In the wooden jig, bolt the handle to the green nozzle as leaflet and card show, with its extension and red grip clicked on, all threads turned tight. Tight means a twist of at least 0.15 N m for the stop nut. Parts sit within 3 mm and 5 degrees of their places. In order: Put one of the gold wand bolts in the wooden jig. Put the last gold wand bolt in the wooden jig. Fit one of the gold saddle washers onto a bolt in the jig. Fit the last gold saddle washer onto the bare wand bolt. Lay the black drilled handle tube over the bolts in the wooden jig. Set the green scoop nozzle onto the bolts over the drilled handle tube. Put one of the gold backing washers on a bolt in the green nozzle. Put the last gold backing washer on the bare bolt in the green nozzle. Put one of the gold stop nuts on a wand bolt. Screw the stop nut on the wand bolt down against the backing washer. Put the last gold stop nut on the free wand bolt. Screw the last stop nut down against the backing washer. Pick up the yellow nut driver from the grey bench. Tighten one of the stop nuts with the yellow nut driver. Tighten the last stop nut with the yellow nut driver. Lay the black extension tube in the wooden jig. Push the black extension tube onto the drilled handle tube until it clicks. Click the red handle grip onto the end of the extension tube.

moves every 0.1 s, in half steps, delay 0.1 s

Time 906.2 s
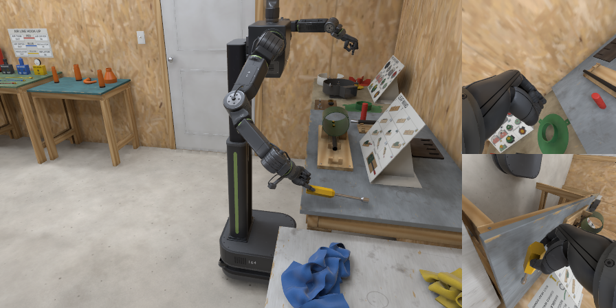C526 R565665517580551469512537592011t511525604i512560605m505538552r491536547l481536542e499600569 L669585752521598495405521524000t517463568i515462604m505464563r491466555l481468550e572550796

R496510500498500492500
R496512500498500492500
R496514500496500492500
R496514500496500492500
R498514500496500492500
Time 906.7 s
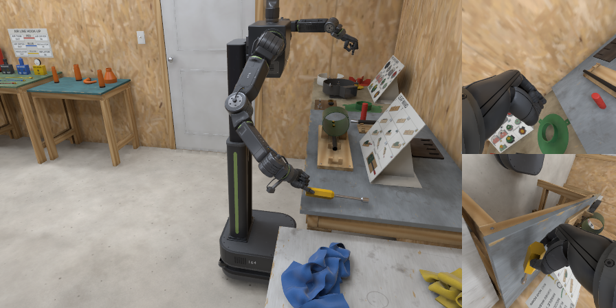C526 R564667517583546468514539591011t511525604i512560605m505538552r491536547l481536542e501602570 L669585752521598495405521524000t517463568i515462604m505464563r491466555l481468550e572550796

R496512500496500490500
R496512500496500490500
R496512500
R498514500498500494500
R498514500
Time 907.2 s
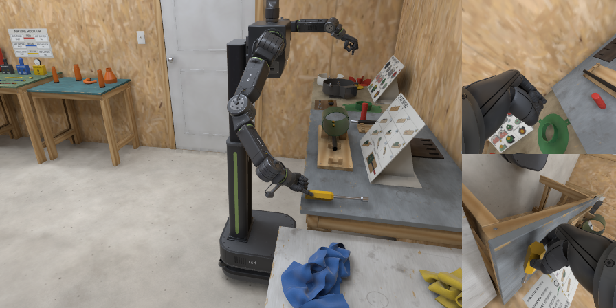C526 R564670517585540467516540590011t511525604i512560605m505538552r491536547l481536542e503605571 L669585752521598495405521524000t517463568i515462604m505464563r491466555l481468550e572550796

R498512500
R498512500
R500512500
R500512500
hold
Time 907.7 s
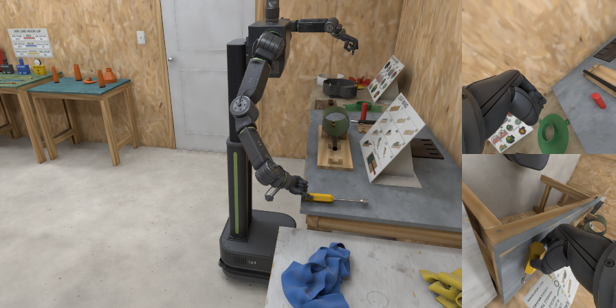C526 R564673516586539467517540590011t511525604i512560605m505538552r491536547l481536542e506606571 L669585752521598495405521524000t517463568i515462604m505464563r491466555l481468550e572550796

R498504502
R498498500
R498498500
hold
hold
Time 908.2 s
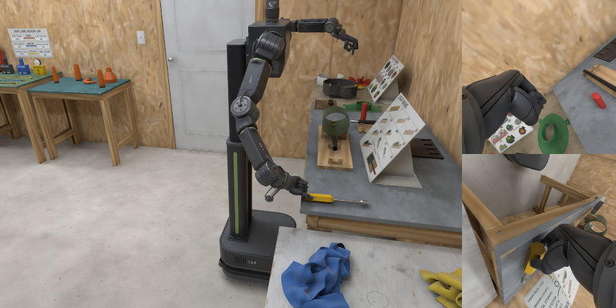C526 R564673517586539467517540590011t511525604i512560605m505538552r491536547l481536542e507606571 L669585752521598495405521524000t517463568i515462604m505464563r491466555l481468550e572550796

hold
hold
Rt503522492i504472490
Rt500502500i500497500
Rt501499500i497502500
Rt504500500i491506500
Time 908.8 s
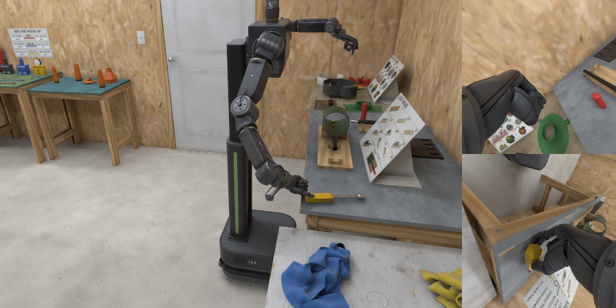C526 R564673517586539467517540590013t507522604i519557606m505538552r491536547l481536542e507606571 L669585753521598495405521524000t517463568i515462604m505464563r491466555l481468550e572550796

Rt502500499i496503499
Rt500499499i498502499
Rt501489500i499508500m500499503r500500501l500499501
Rt502488500i500511500m500498506r500498505l501498504
Ri501507500m500498506r500499504l501497504
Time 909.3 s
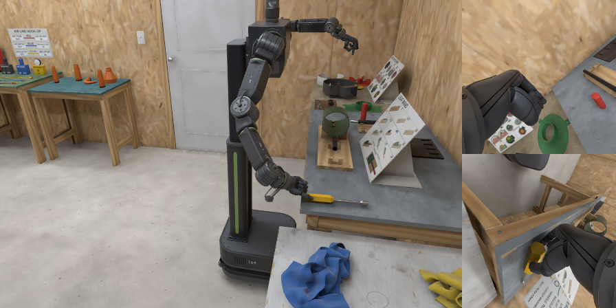C526 R564673516586539467517540590023t511517604i512567605m505537554r491536547l481535543e507606571 L669585752521598495405521524000t517463568i515462604m505464563r491466555l481468550e572550796

Rt501496500i500501500m500500505r500498506l501499505
Ri501500500m500501504l500500503
Rm500501503r500499504l500500503
Rm500500502
hold
Rm500500501
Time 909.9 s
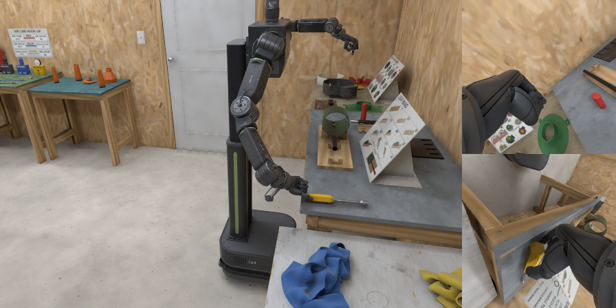C526 R564673517586539467517540590031t512510604i512570605m505536562r491534555l482533549e507606571 L669585752521598495405521524000t517463568i515462604m505464563r491466555l481468550e572550796

Ri501500501
R498498500
R498478500
R500452500
R504418504500500502500e436464508
R510392512498502502500i499498499e422450504
R519372519498502502500e420442506
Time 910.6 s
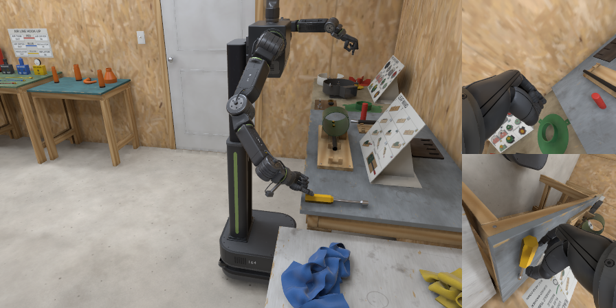C526 R564666516585540466517540590031t512510604i513570606m505536562r491534555l482533550e501604572 L669585752521598495405521524000t517463568i515462604m505464563r491466555l481468550e572550796

R525360523498500502500e430440504
R527354525498500502500e438426494
R529352525e448418485
R533354527e460424485
R537356529e472438487
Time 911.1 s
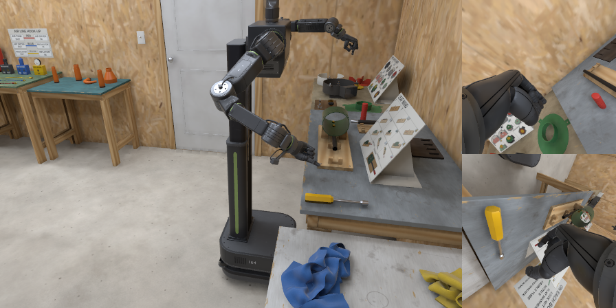C526 R569638520584542464517543589030t512510604i512568605m505536562r491534555l482533550e486589571 L668585752521598495405521524000t517463568i515462604m505464563r491466555l481468550e572550796

R547362535e486450484
R557368538502498496500e497458478
R565370540e507462472
R565372538502498496500e517466468
R559378534502496494500e521470467
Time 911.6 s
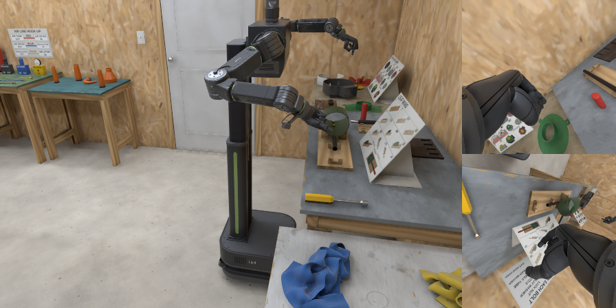C526 R579608528584541465517542589030t512510604i512568605m505536562r491534555l482533550e482577567 L668585752521598495405521524000t517463568i515462604m505464563r491466555l481468550e572550796

R549390529e523476469
R531424519
R514460510502498496500
hold
hold
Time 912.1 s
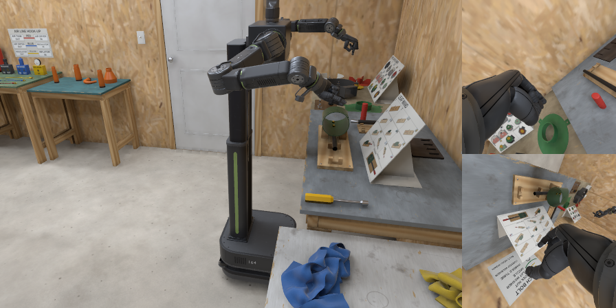C526 R589588533585540466517541590030t512510604i512568605m505536562r491534555l482533550e486572562 L669585752521598495405521524000t517463568i515462604m505464563r491466555l481468550e572550796

hold
hold
B501500505
B502499514
R500498500 B502498525
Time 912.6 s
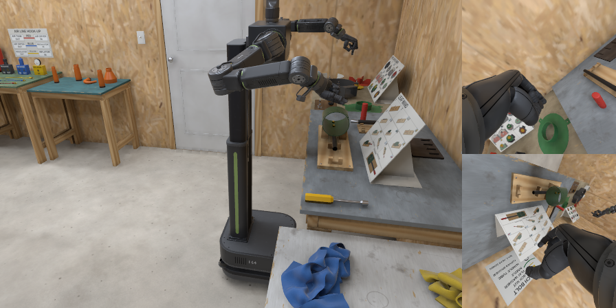C526 R591588534586539468516540590030t512510604i512568605m505536562r491534555l482533550e487572562 L668585753521598496405521523000t517463568i515462604m505464563r491466555l481468550e571550796

B503498535
B505498545
B507497554
B507497561
B507497568
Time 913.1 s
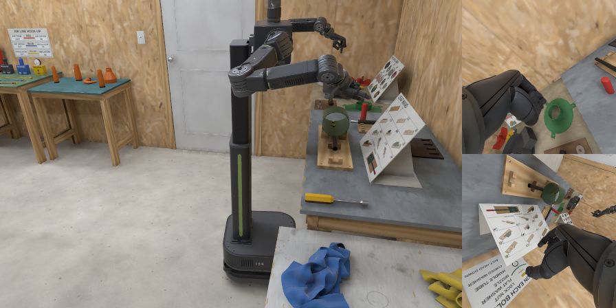C526 R614588543590539482501540592030t512510604i512568605m505536562r491534555l482533550e505572555 L655585773521598499403521507000t517463568i515462604m505464563r491466555l481468550e555550799

B508496573
B509496577
B509496579
B509496580
B509496579
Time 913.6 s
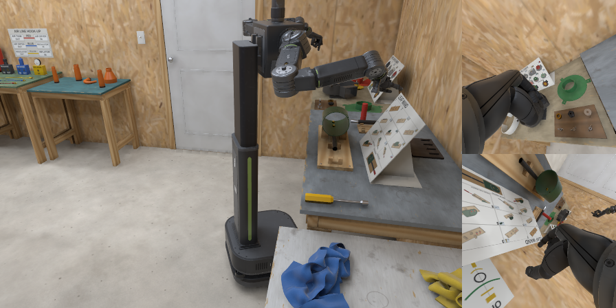C526 R652588569592539508475540588030t512510604i512568605m505536562r491534555l482533550e542572550 L627585801521598505404521480000t517463568i515462604m505464563r491466555l481468550e524550799

B509496577
B508497573
B507497568
B507497561
B506497553
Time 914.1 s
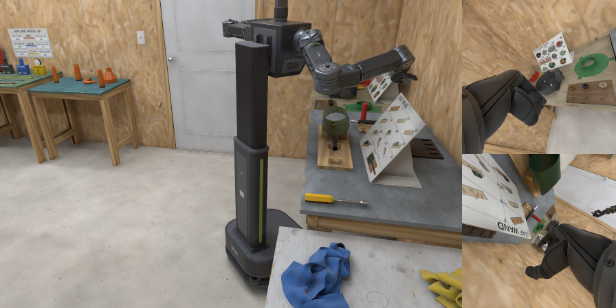C526 R679588604586539533452540578030t512510604i512568605m505536562r491534555l482533550e580572555 L592585820518598510414521454000t517463568i515462604m505464563r491466555l481468550e493550789

B505498544
B504498535
B503498525
B501499514
hold
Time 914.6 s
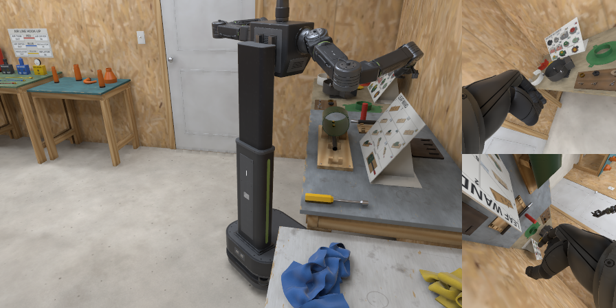C526 R690588623581539544442540571030t512510604i512568605m505536562r491534555l482533550e600572563 L574585826517598513421521443000t517463568i515462604m505464563r491466555l481468550e478550781

hold
hold
hold
hold
Ri501501500
Rt500496501i501506501m499501508r500500503l500500501
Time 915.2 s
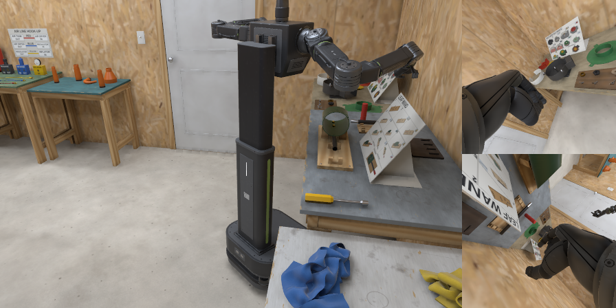C526 R689588623581539544442540571030t512510604i512568605m505536562r491534555l482533550e601572563 L573585825517598513421521443000t517463568i515462604m505464563r491466555l481468550e477550780

Rt500489501i503513501m498510527r500499518l501497510
Rt500483500i504516500m498535540r498519541l500506530
Rt501484498i504514498m499546533r498545543l495532540
Rm500541516r498556527l493552527
Rm500524503r500536508l494545509
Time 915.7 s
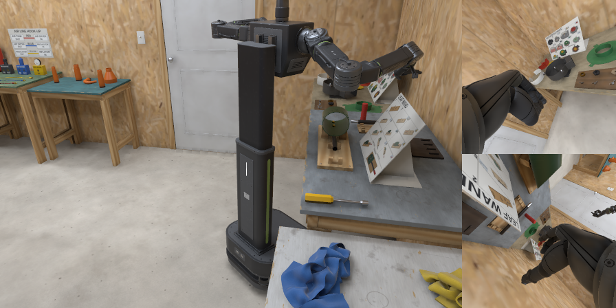C526 R689588623581539544442540571068t512494605i516586605m503565603r490549595l482538580e601572563 L573585825517598513421521443000t517463568i515462604m505464563r491466555l481468550e477550780

Rm500511500r500519499l498525496
Rt500499500l501510496
Rl501506497
Rl500505497
hold
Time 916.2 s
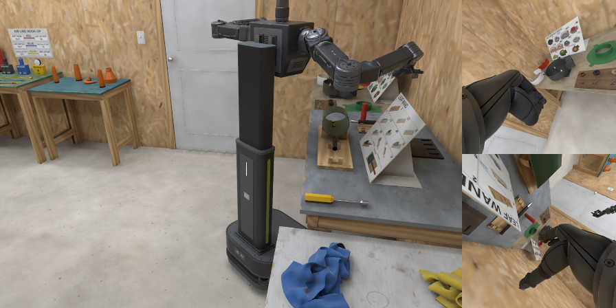C526 R689588623581539544442540571081t513489603i517586605m503589606r489590603l477585587e601572563 L573585825517598513421521443000t517463568i515462604m505464563r491466555l481468550e477550780

R501494504501498499500
R508484517506496495500e510492499
R516468536513492488500e521484500
R524450557521490481500e533476500
R531432577530488476500e545468503
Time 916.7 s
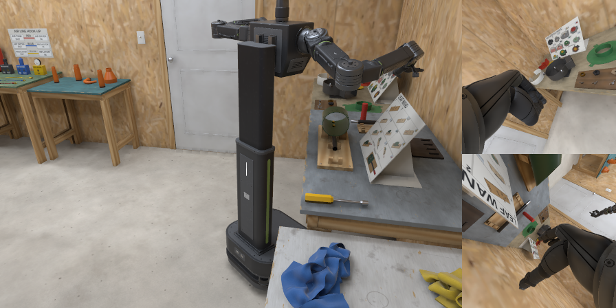C526 R691585626581535547441539571081t513490603i517586605m503589606r489590603l476588586e603571563 L573585825517598513421521443000t517463568i515462604m505464563r491466555l481468550e477550780

R540416593537488472500e556464506
R549406606544492471500e570456512
R557402615547498471500e584450522
R564408620547508477500e593450532
R573424620542518484500e600452542
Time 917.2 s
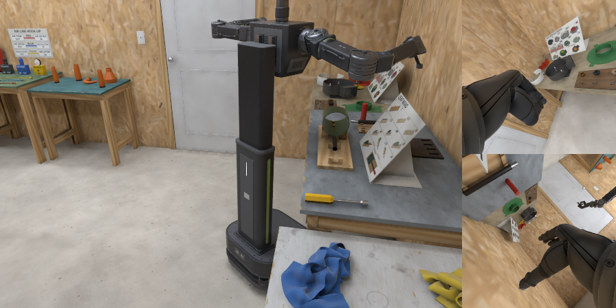C526 R700567647581506558443531576081t513490603i517586605m503590606r489590603l476588586e616562565 L573585825517598513421521443000t517463568i515462604m505464563r491466555l481468550e477550780

R581452621533530495500e606456556
R584494621518540505500e609460571
R575546623499546520500e611464586
R555602622476546533500l500499501e611474600
R519658617451540547500e603486612 Le499506501
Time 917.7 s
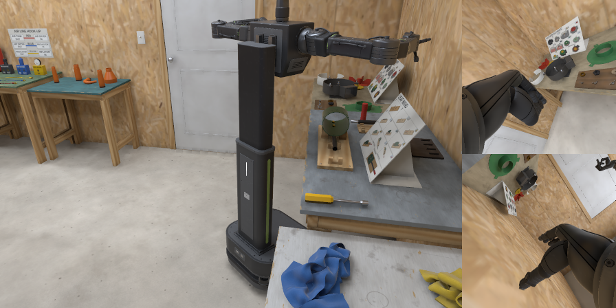C526 R719559672592493539462515591081t513490603i517586605m503590606r489590602l476588586e639553578 L574585826517598513421521443000t517463568i515462604m505464563r491466555l481468550e477550780

R473698610429528558500l500501500e597498623
R437700594422520572500l500501500e582502628
R429656574440520586500e567492626
R436592557464530591500e553476619
R445538546481540592500e538460606
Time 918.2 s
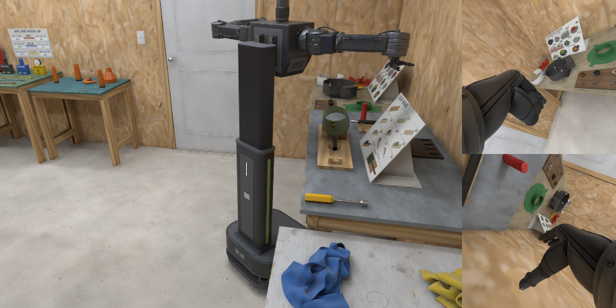C526 R716597694589544510471541587081t513490603i517586605m503590606r489590602l476588586e658551603 L573585826517598513421521443000t517463568i515462604m505464563r491466555l481468550e477550780

R449508530489552590500e526452592
R457492503495566590500e513452566
R469480480496578589500e505456544
R475468469500582584500e502460533
R477458472500578575500e499464523
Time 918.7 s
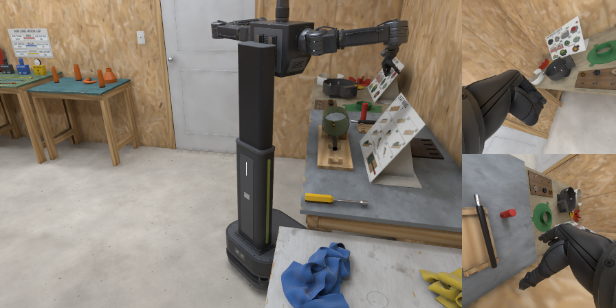C526 R705603698539589477483531594081t513490603i517586605m503590606r489590602l476588586e664542619 L573585826517598513421521443000t517463568i515462604m505464563r491466555l481468550e477551780

R480452480501568564500e498468518
R482452486501556552500e498472515
R486456494502544541500e498478513
R489464497501532531500e498486510
R492476497502520520500e501494507
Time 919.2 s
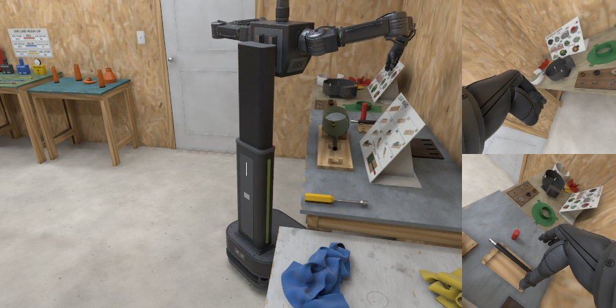C526 R699594694482595473516530594081t513490603i517586605m503590606r489590602l476588586e663535623 L573585826517598513421521443000t517463568i515462604m505464563r491466555l481468550e477550780

R496488496501510510500e501494507
Re501498504
R500498497
hold
hold
hold
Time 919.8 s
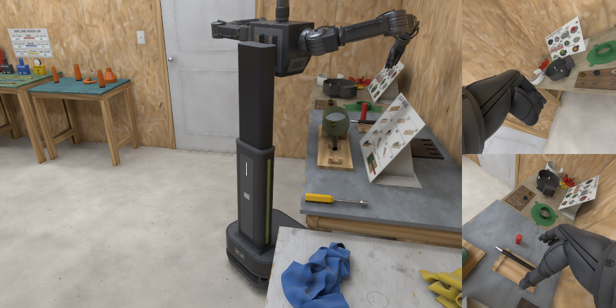C526 R698590694471593476521531593081t513490603i517586605m503590606r489590602l476588586e663534623 L573585826517598513421521443000t517463568i515462604m505464563r491466555l481468550e477550780

R497522497t500509501i500497500m500495500r500495500l500496502
R497548497t500515501i500491500m500489500r500490500l500492504
R497578497t500515501i500491500m500489500r500489500l500492504
R497600497t500512500m500489500r500489500
R497620497t500506500i501493499m500489500r500489500l501493503e510546518
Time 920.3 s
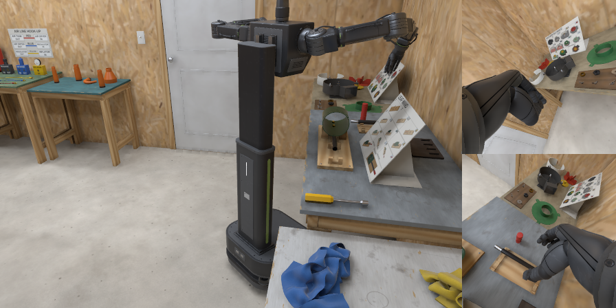C526 R697599694471593475521531593061t513504605i517576606m503579606r489579603l476581589e664537623 L573585826517598513421521443000t517463568i515462604m505464563r491466555l481468550e477550780

R499632496t500506500i501491500m500488500r500489500l501489502
R499638496t500506500i501500500m500500499r500496500l500493502
R497640497t501521497i500494500m500498499r500497500l500495500
R497642497t500502500i500496500m500497500r500497500l500498500e505574536
R497640497t500510498i499491499m500493499l500497500e503578543
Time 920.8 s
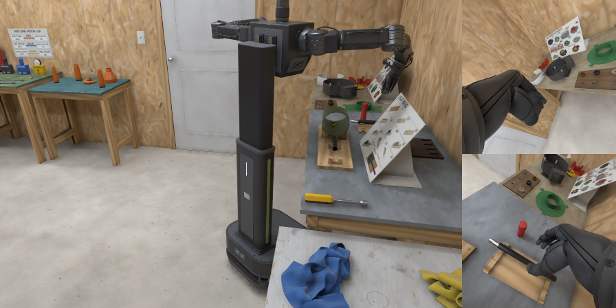C526 R697628694471592475521532593037t513520604i518569606m503570605r489569603l477570592e666549628 L573585826517598513421521443000t517463568i515462604m505464563r491466555l481468550e477551780

R496634498t499492501i500499499m500497500l500498500e498578542
R497624500501500499500i500501500m500499500e492582542
R497604500e488574535
R497582497e488562529
R497550497e493538522
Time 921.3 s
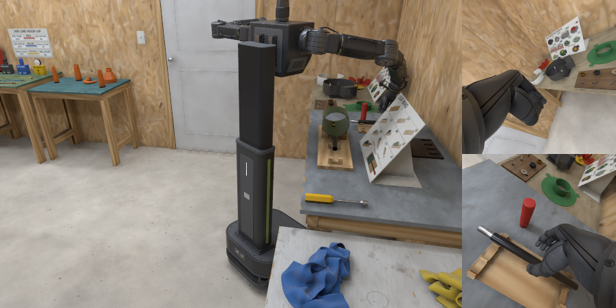C526 R697655694471592475521531593039t512514604i518566606m503566605r489566603l477568592e665566636 L573585826517598513421521443000t517463568i515462604m505464563r491466555l481468550e477550780

R497524497
hold
hold
hold
R501510499
R504524499500502500500
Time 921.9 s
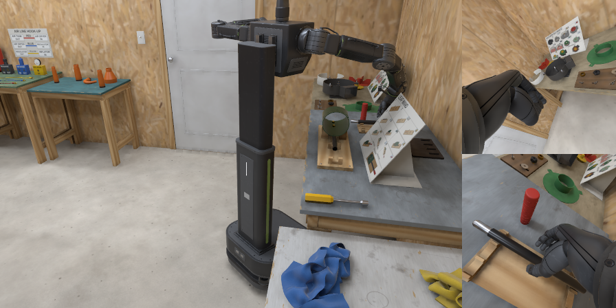C526 R697660694471593475521531593040t512514604i518566606m503566605r489566603l477568592e664570638 L573585826517598513421521443000t517463568i515462604m505464563r491466555l481468550e477550780

R504534499
R501536499
R500536497
R499534499
R497526497
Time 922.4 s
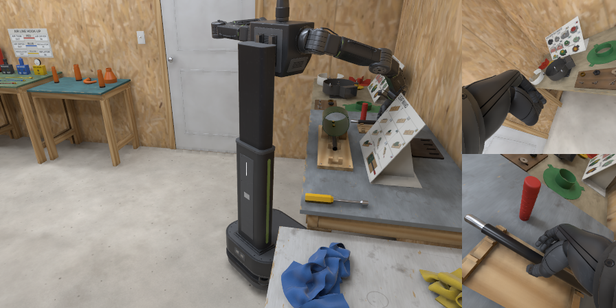C526 R698666694471592476522531593040t512514604i518566606m503566605r489566603l477568592e662576642 L573585826517598513421521443000t517463568i515462604m505464563r491466555l481468550e477550780

hold
hold
hold
Rt500503500i500497500m500497500r500496500l500498500
Rt500505500i500494500m500495500r500494500l500496500
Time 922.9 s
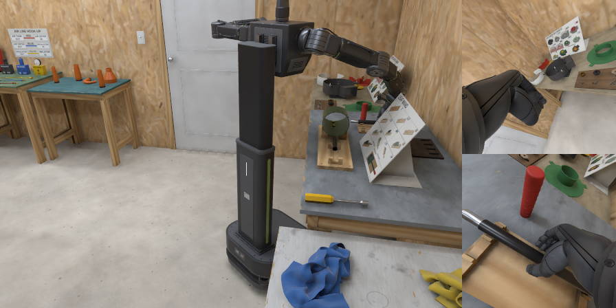C526 R698669694471593476522531593040t512514604i518566606m503566605r489566603l477568592e661579644 L573585826517598513421521443000t517463568i515462604m505464563r491466555l481468550e477550780

hold
Rt500505500i500494500m500495500r500494499l500496500
Rt500504500i500494500m500495500r500494499l500496500
Rt500504500i500494500m500495500r500494500l500496500
Rt500504500i500494500m500495500r500495500l500496500
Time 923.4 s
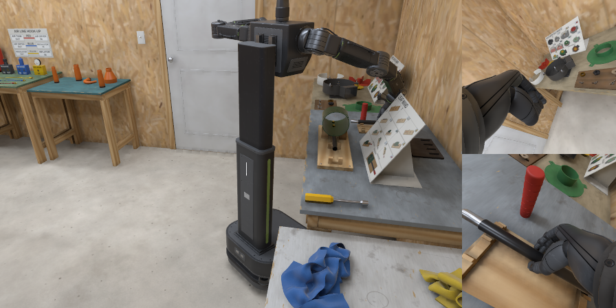C526 R698669694471593476522531593025t512520605i518557606m503558605r489557602l477562592e661579644 L573585826517598513421521443000t517463568i515462604m505464563r491466555l481468550e477550780

Rt500505500i500494500m500495500r500495500l500495500
Rt500499500i500494500m500495500r500495500l500495500
Ri500498499m500495500r500495500l500495500
Ri500499499m500495500r501500500l500495500
Rm500495500r500501500l500494500
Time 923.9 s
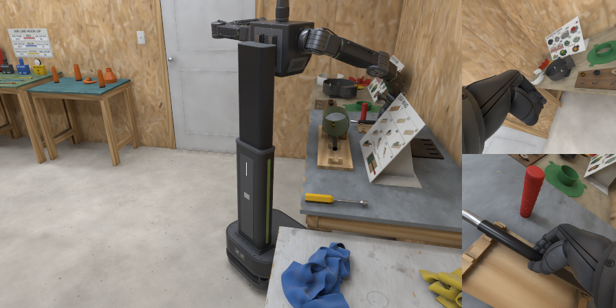C526 R698669694471593476522531593019t512519605i518551606m503551605r489550602l477554592e661579644 L573585826517598513421521443000t517463568i515462604m505464563r491466555l481468550e477550780

Rt500504500i500499500m500500499r500499500l500493500
Rt501510498i500496499m500499499r500499500
Rt501516496i499493498m500498498r500498499l500499500
Rt502518495i499492497m500496498r500497499l501497499
hold
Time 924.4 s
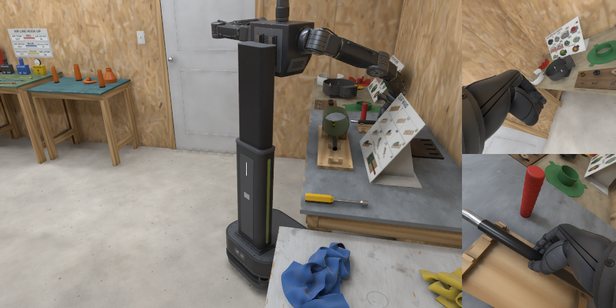C526 R698669694471593476522531593016t513521605i518550605m503550605r489550602l476550593e661579644 L573585826517598513421521443000t517463568i515462604m505464563r491466555l481468550e477550780

Ri500491497m500495498r500498499
hold
Rt501517496
hold
hold
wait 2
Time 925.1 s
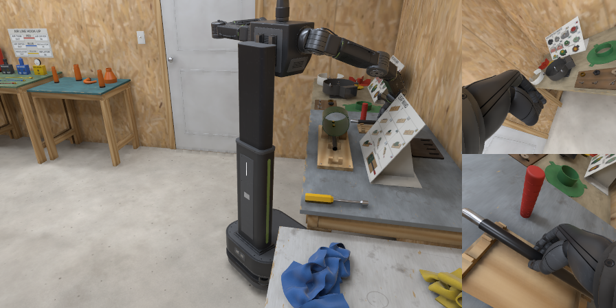C526 R698669694471593476521531593016t513522605i518550605m503549605r489549602l476549592e661579644 L573585826517598513421521443000t517463568i515462604m505464563r491466555l481468550e477550780

Re497510497
Re493522490
R499498499e488530487
Re485534486
Re484536488
R500498497e482536492
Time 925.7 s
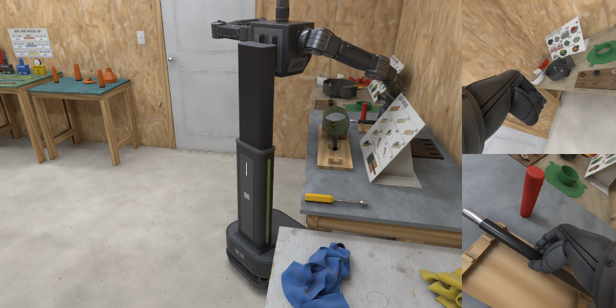C526 R698669694471592475521531593016t513522605i518550605m503549605r489549602l476549592e660583641 L573585826517598513421521443000t517463568i515462604m505464563r491466555l481468550e477550780

Re481538493
Rt500517495r500499500e479538497
Re477538502
Re477536504
R500496497e475534509
